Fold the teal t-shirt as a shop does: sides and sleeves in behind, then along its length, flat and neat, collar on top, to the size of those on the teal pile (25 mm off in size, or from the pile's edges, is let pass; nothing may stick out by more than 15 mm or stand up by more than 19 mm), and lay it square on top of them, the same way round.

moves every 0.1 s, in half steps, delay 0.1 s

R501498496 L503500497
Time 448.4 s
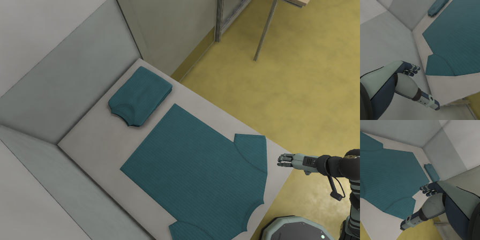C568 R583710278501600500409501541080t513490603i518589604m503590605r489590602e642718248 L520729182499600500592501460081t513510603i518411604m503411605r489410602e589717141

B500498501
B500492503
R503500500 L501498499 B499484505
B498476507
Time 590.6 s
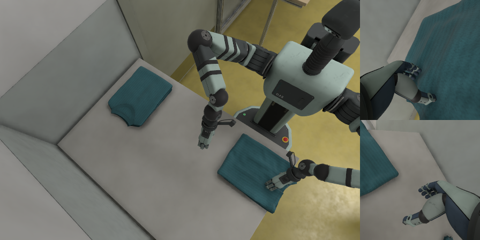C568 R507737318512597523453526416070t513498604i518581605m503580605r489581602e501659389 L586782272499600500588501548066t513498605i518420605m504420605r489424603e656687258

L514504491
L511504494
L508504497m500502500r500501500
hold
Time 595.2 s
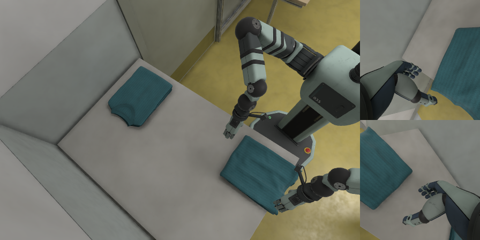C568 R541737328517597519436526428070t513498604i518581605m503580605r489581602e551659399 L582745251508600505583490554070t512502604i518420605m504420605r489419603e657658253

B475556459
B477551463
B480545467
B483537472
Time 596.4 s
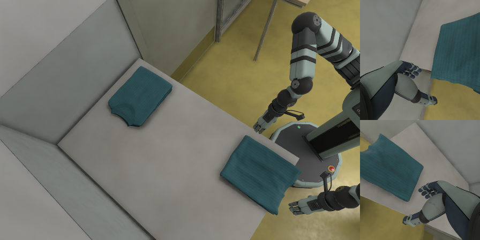C568 R574738331522597515421526445070t513498604i518581605m503580605r489581602e601659397 L596745247509600503594490534070t512502604i518420605m504420605r489419603e670658231

B496547452
B496553445
B496558440
B495561437
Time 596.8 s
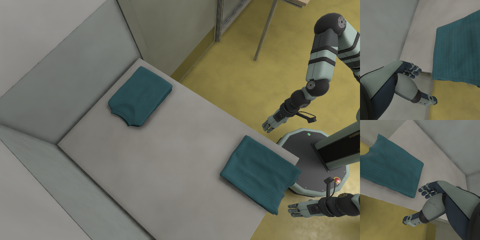C568 R585737330523597512414526456070t513498604i518581605m503580605r489581602e620659393 L595745244509600502597491520070t512502604i518420605m504420605r489419603e665658218

B495563434
B496565433
B496563435
B496561438
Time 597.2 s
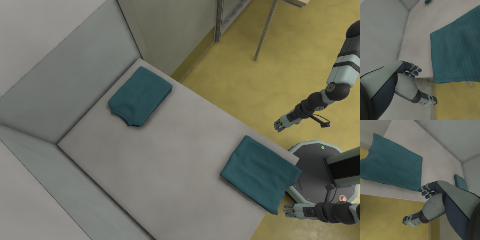C568 R598737328525597507407526474070t513498604i518581605m503580605r489581602e645659382 L591745242510600500600490500070t512502604i518420605m504420605r489419603e654658202

B496556442
B496550448
B496543455
B497534465
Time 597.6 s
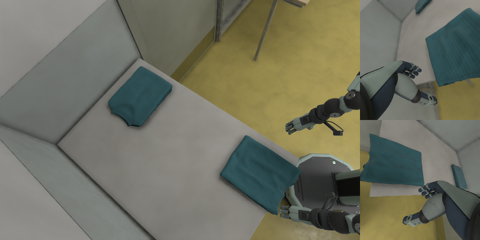C568 R609737323526597503404526492070t513498604i518581605m503580605r489581602e666659368 L587745239510600499598490482070t512502604i518420605m504420605r489419603e642658190

B497525474
L501498504 B498515484
B499506493
B500507493
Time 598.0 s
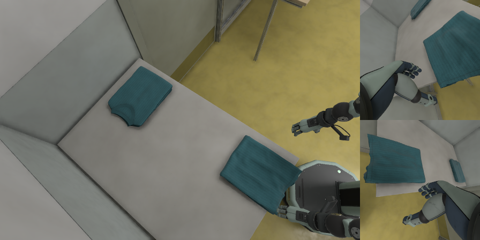C568 R615737320526597501403526500070t513498604i518581605m503580605r489581602e675659361 L585745239509600498596490474070t512502604i518420605m504420605r489419603e636658185

B499516485
B498527473
B498538463
B498547456
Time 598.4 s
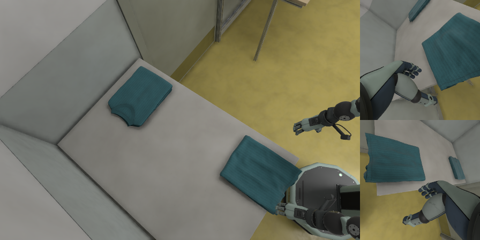C568 R617738321526597498404526504070t513498604i518581605m503580605r489581602e679659356 L584745241509600497595490470070t512502604i518420605m504420605r489419603e632658182

B498554449
B499558443
B499561440
B499562439
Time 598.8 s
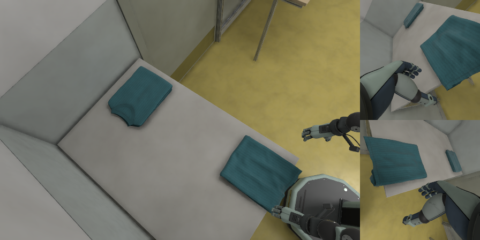C568 R624737311525597495405526519070t513498604i518581605m503580605r489581602e691659339 L579745237509600496589491456070t512502604i518420605m504420605r489419603e618658174

B499562439
B499559443
B498555447
B498547454
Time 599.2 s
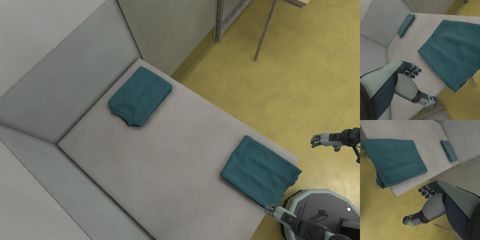C568 R631737301524597490410526536070t513498604i518581605m503580605r489581602e701659316 L573745237508600494579490440070t512502604i518420605m504420605r489419603e599658167

B499539462
B499529471
B499519481
hold
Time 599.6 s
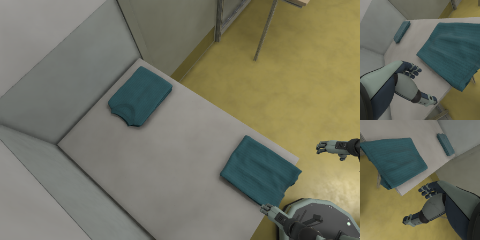C568 R634737294523597488415526547070t513498604i518581605m503580605r489581602e706659300 L568745237507600494572490431070t512502604i518420605m504420605r489419603e587658165

hold
hold
hold
hold
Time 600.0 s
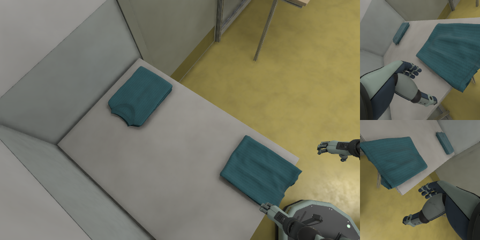C568 R635738294523597487416526548070t513498604i518581605m503580605r489581602e706659298 L568745238507600493571490430070t512502604i518420605m504420605r489419603e585658165

hold
R496502493501498504500r500501500 L506502494503502503500r500499500
R494508492504498510500t500499500m500501500 L514504494507504507500t500501500i500499500m500499500
R493510490506498511500 L517504491510504507500
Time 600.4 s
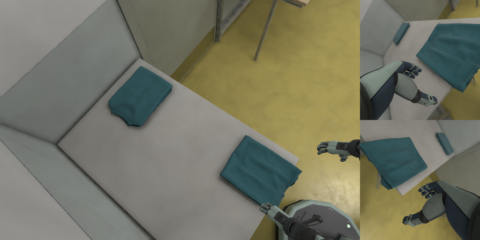C568 R634738293522597488415525547070t513498604i518581605m503580605r489581602e706659299 L568746237506600494570492429070t512502604i518420605m504420605r489419603e585658164

R493510487506498511500i500501500 L517504491509504505500
R491510486506498511500 L514506491507504507500
R491510489504498513500m500501500 L514508491509504508500m500499500r500499500
R491512489504496513500 L517508491510504507500
